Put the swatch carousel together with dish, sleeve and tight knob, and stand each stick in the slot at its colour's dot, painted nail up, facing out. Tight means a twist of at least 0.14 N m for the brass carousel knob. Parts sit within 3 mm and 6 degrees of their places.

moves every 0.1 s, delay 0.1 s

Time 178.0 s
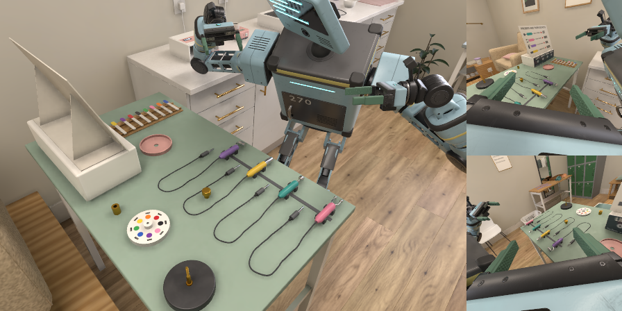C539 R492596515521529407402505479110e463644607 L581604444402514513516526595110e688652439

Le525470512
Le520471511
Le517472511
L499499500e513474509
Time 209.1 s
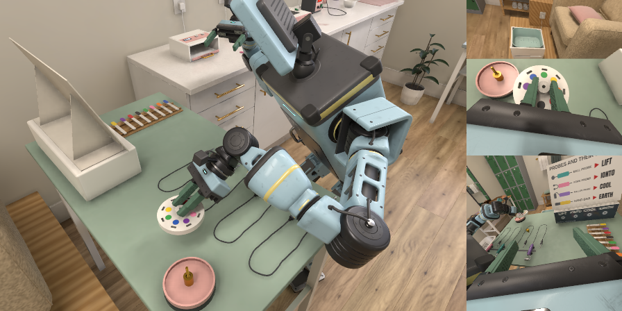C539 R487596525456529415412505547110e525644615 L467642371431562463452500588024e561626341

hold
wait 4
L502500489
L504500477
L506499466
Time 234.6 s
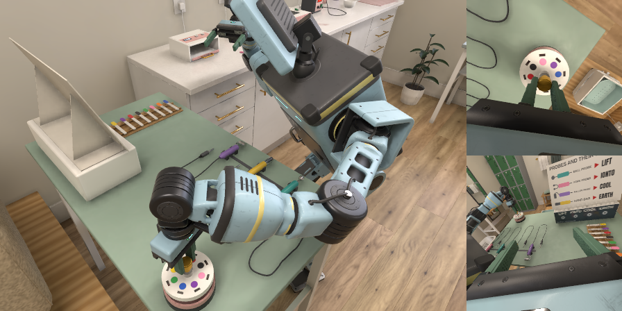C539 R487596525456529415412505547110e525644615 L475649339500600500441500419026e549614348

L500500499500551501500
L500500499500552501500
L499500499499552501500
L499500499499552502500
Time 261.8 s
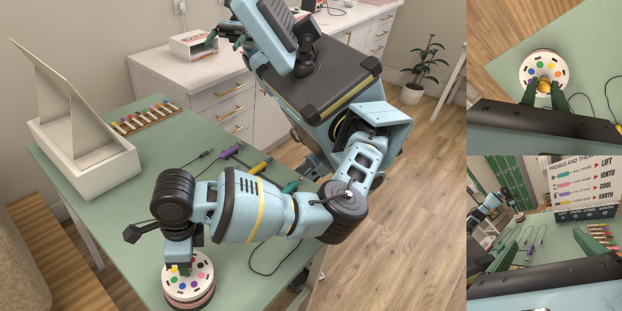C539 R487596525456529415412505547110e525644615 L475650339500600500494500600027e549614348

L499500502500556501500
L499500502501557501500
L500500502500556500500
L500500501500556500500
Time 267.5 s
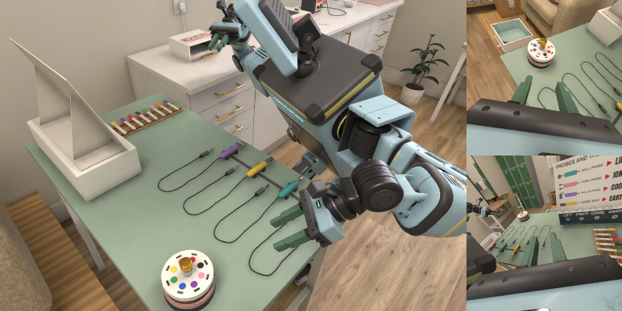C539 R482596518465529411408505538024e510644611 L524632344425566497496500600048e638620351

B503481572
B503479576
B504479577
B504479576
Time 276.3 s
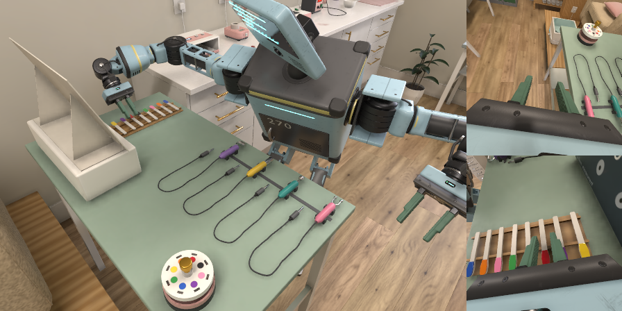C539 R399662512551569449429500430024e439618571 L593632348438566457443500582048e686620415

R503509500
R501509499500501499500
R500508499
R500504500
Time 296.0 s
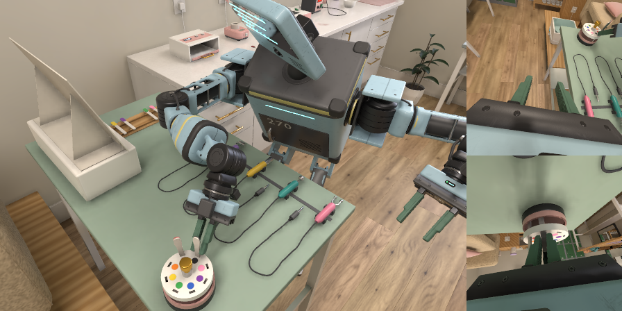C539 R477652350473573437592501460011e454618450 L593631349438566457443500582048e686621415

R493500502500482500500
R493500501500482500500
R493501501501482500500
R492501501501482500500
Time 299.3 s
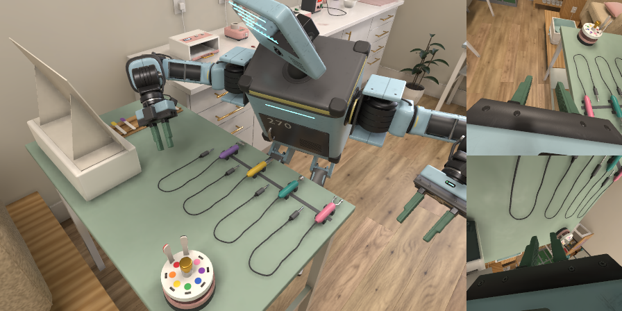C539 R447638432527572437587453484024e423621539 L594632348438566457443500582048e686620416

R481504565514524473500
R481506564514525473500e533499554
R480507564514524473500e535501548
R480508564515524473500e535500541
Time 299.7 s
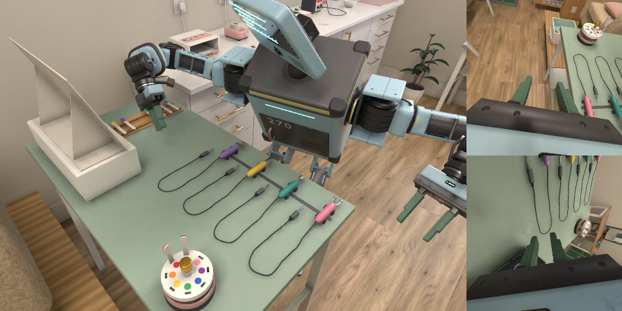C539 R439640460534572439551432447024e435620565 L594632349438566457443500582048e686620415

R480510564516524474500
R480512564517523474500
R480513564517523475500
R480514563517523475500
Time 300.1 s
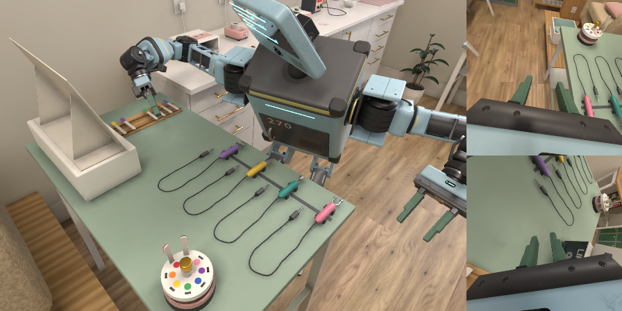C539 R431644487541571442501436423024e450619581 L594632349438566457443500582048e686620415

R480516564518523476500e522489514
R481517562518522476500e516489509
R481518560518521477500e509488504
R483518555517520479500
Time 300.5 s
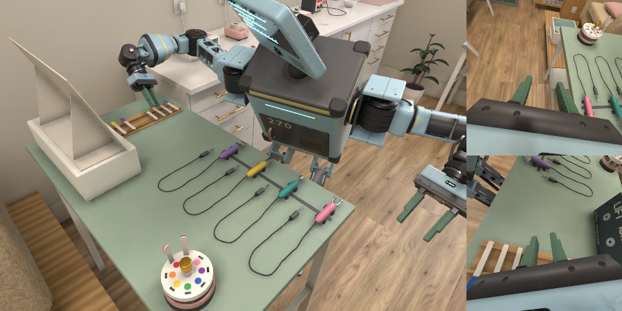C539 R422650514547569444456464418024e459615588 L594632349438566457443500582048e686620415

R488517540515516483500
R493516524511513488500
R496512510508509493500
R498508504505505496500
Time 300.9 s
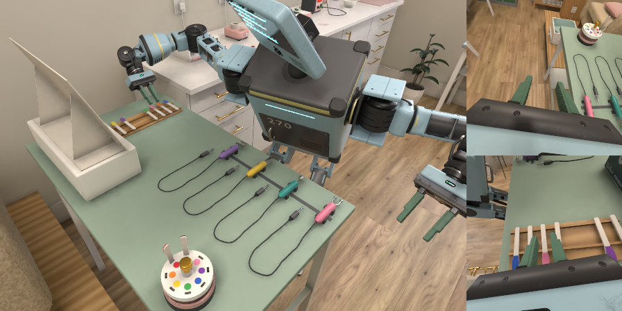C539 R417657531551567446431494428024e460610587 L594631349438566457443500582048e686620415

hold
hold
hold
hold
hold
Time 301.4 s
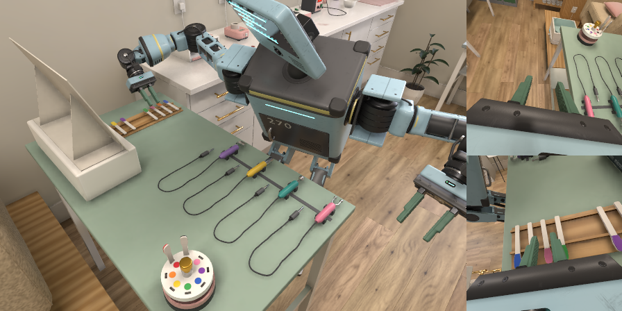C539 R417659532551568447428500431024e459610587 L594632349438566457443500582048e686620415

R504509496
R507517494
R505517495
R502513498
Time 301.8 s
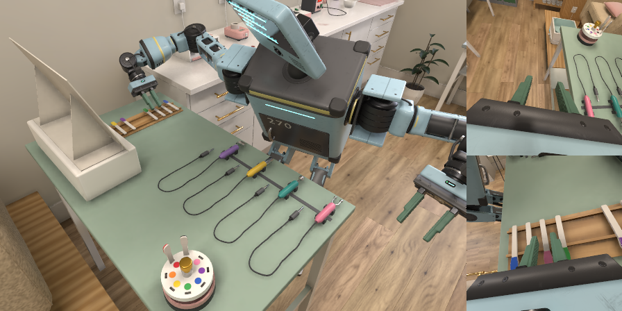C539 R418664531551568447428500431024e460610587 L594632348438566457443500582048e686620415

R501507499
hold
R500500500
R500500500500500499476
hold
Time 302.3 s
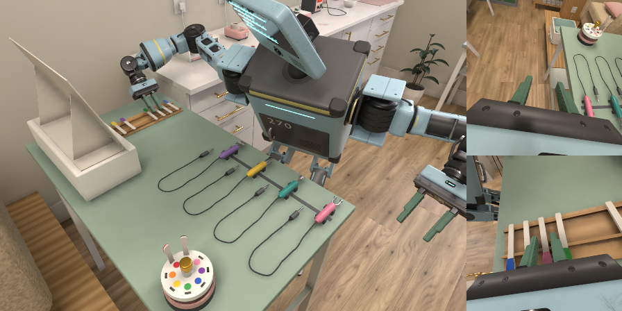C539 R419666530551568447428500431024e459611587 L594632348438566457443500582048e686620415

hold
hold
hold
hold
R500489500500500501500
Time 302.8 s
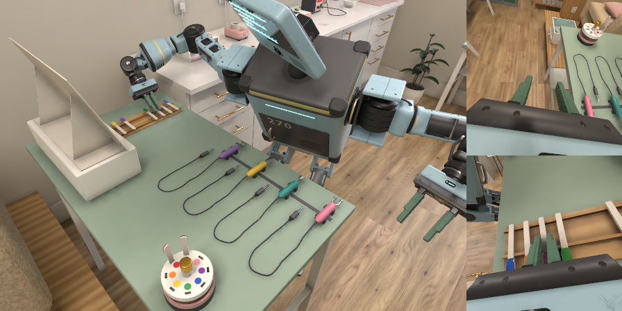C539 R419666530551567447428501431011e459611587 L594632349438566457443500582048e686620415

R501478496499499502500
R507477481495494509500e508501505
R513482465490488516500
R519485451486483523500
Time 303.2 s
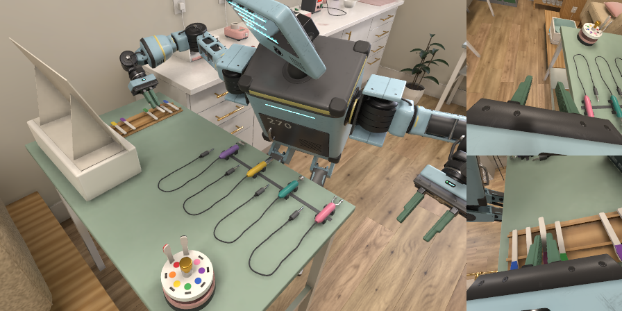C539 R420659527549569447430494428011e461610588 L594631349438566457443500582048e686620415

R522487443484480526500
R523487439484479528500
R523488439485478529500e487514494
R523489439486477529500e479513488
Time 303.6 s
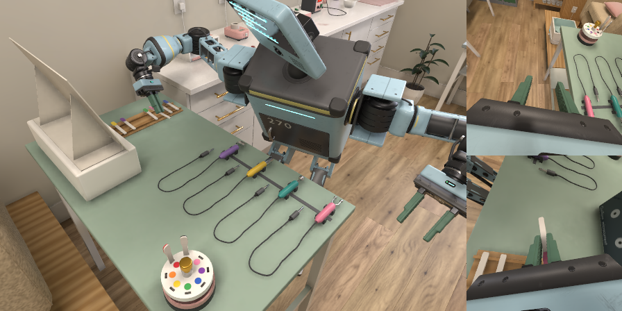C539 R429654504538574444462458418011e461614589 L594632349438566457443500582048e686620415

R523489439488477529500e471510481
R523489439489476530500
R523489439490476530500
R523490438492476530500
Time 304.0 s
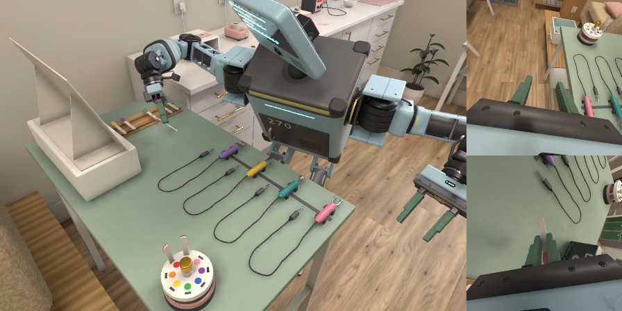C539 R439649478524578442514438423011e449618581 L594632349438566457443500582048e686620415

R523491438493476530500
R523491439495477528500
R523490438496479527500
R522491438497484524500e467506410
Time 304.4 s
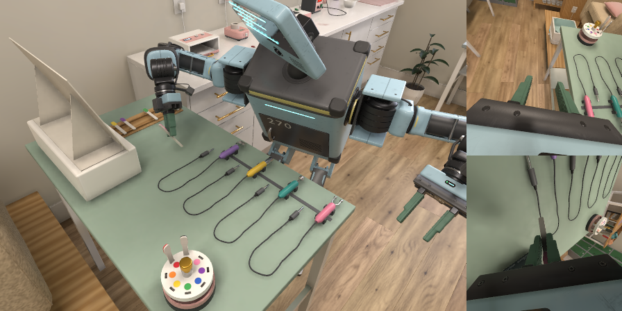C539 R449645452511580441564449442011e430620556 L594631349438566457443500582048e686620415

R522491438498490520500e478501409
R523491439499495517500
R523492439500498514500
R524492438501502511500
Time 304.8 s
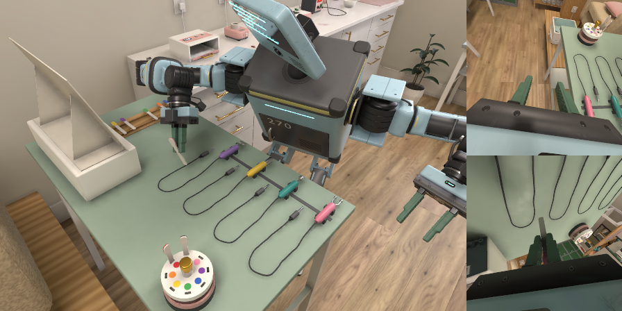C539 R459641425496580440585471457011e420622517 L593632348438566457443500582048e686620415

R524493439501505509500
R523493440500506509500
R522494440499506508500e532484435
R523494439500506508500
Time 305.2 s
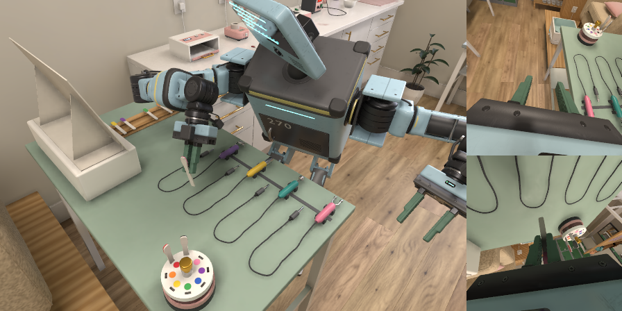C539 R469638399482579442587485452011e428617482 L594632348438566457443500582048e686620415

R523494439500506508500
R523495439500506508500
R521496440500506508500
R513498446499505506500
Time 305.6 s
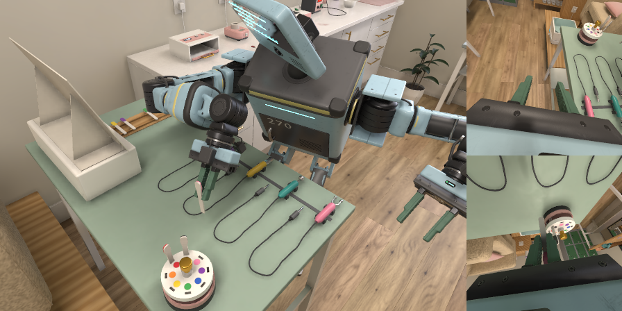C539 R480635373468577445583495445011e447611457 L594632348438566457443500582048e686620415

R504501454499504504500
R491506464
R484511473
R486514485500500500500
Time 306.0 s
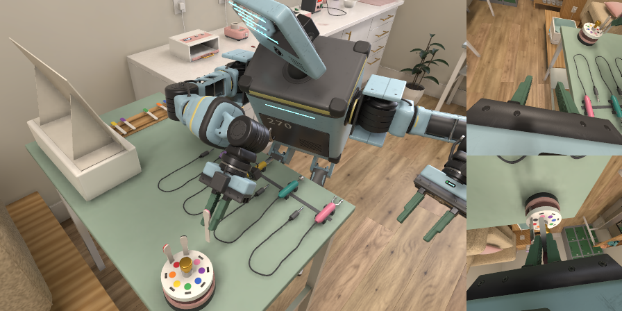C539 R483635353460574446580500440011e464609445 L594632348438566457443500582048e686620415

R493513494
R497509499
hold
hold
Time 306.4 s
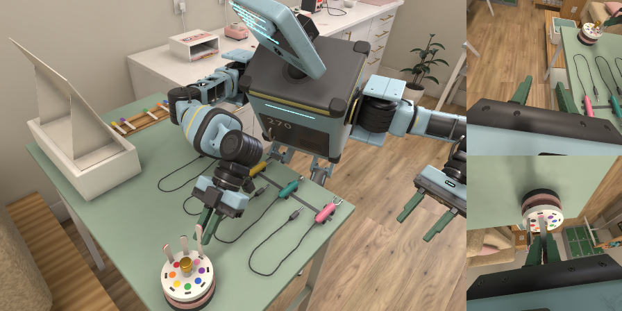C539 R480640349460574446580500440011e465612444 L594632349438566457443500582048e686620415

hold
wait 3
R500503500500501500500
R501507500499502500500
R501508500500502501500
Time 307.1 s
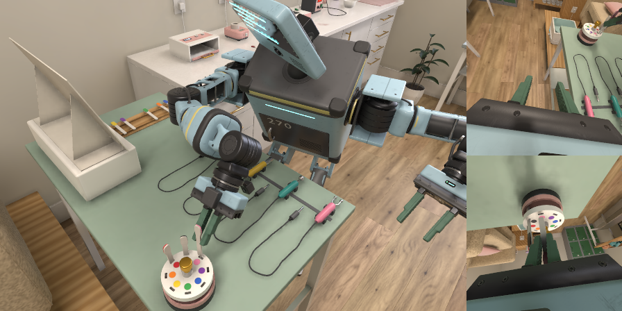C539 R479641349460574447580500440011e465612444 L594632349438566457443500582048e686620415

R500507500
R500504500500500500500
hold
hold
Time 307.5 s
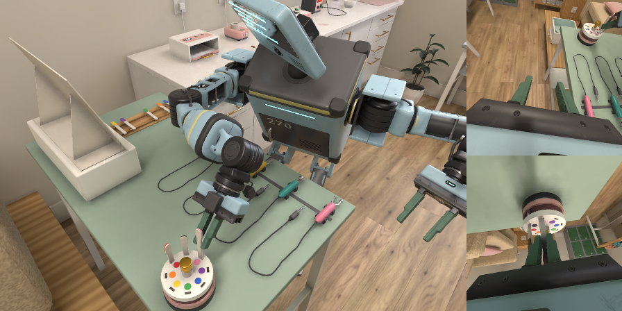C539 R479644349458574447579501439011e466613443 L594632348438566457443500582048e686620415

R500506500
R500513500
R500516500
R500515500
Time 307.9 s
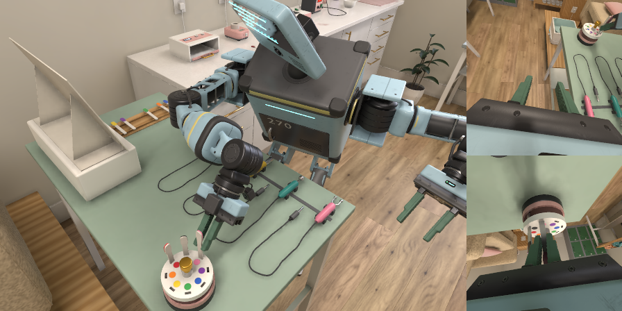C539 R479646349458574447579501439011e465614444 L594632349438566457443500582048e686620415

R500512500
R500509501500499500500
R497504502500493500500
R495501503500486500500
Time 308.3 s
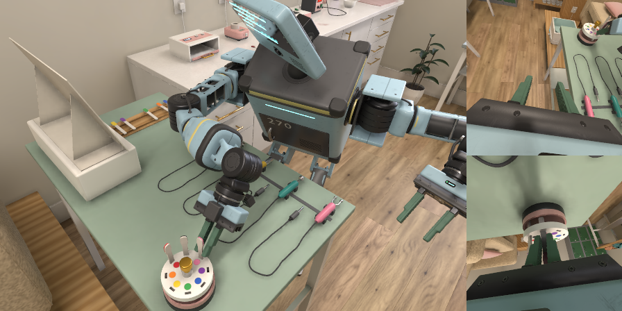C539 R479652349459574447579501439011e464617444 L594632348438566457443500582048e686620415

R493500504500482499500
R493500504500481499500
R493500503501481500500
R493501502501482500500
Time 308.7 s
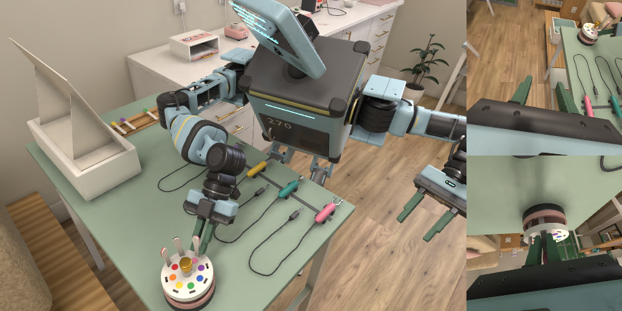C539 R477652350473574438591500459011e454618450 L593632349438566457443500582048e686620415

R493500502500482500500
R493500502500482500500
R492501501501482500500
R492501500501482499500
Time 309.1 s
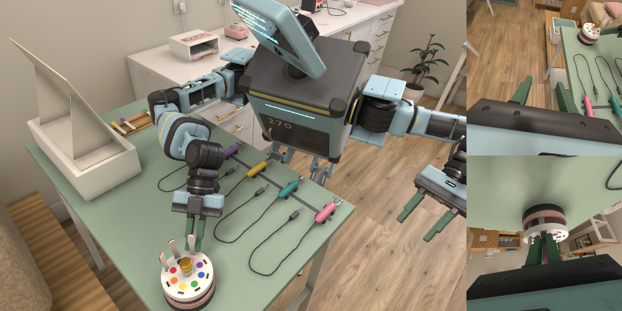C539 R474652351490574433599501486011e447620456 L594632349438566457443500582048e686620415

R493500499500481499500
R493500499500483500500
R495501499500489500500
R498502500
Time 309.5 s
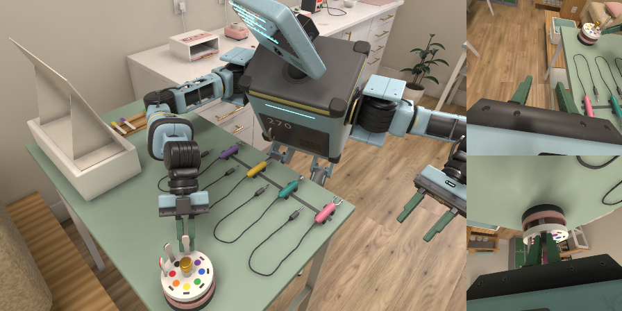C539 R471652351508574433599500512011e443622459 L594632349438566457443500582048e686620415

hold
hold
R500501500500500500514
R500501500500500500511
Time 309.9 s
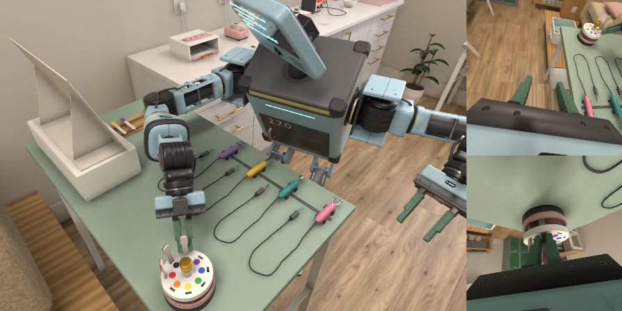C539 R470653351511574434599500516011e443623460 L594632349438566457443500582048e686620415

hold
hold
hold
hold
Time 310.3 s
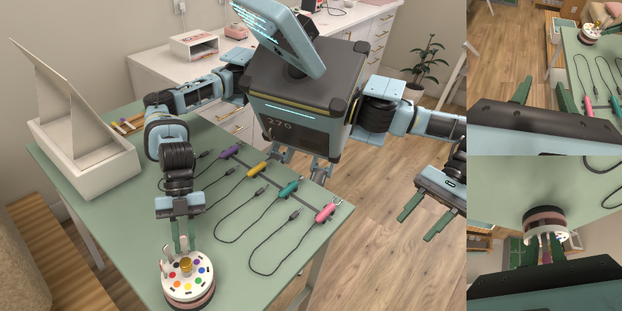C539 R470653351511574434599500516022e443623460 L594632348438566457443500582048e686620415

R499494509
R497487520500500500505
R493481532
R490481540500499499497
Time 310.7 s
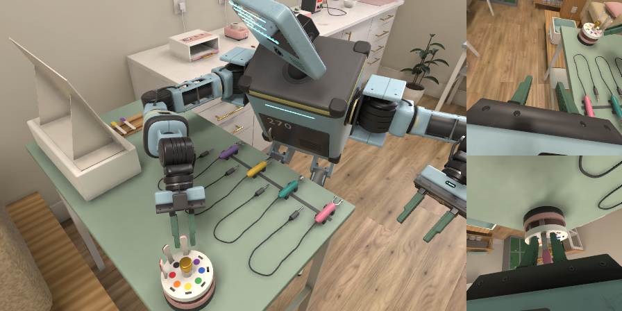C539 R469650355511574434599500516027e440622463 L594632348438566457443500582048e686620415

R486483549501498498500
R482487557501498497500
R479489560501498496500
R478492561502499494500
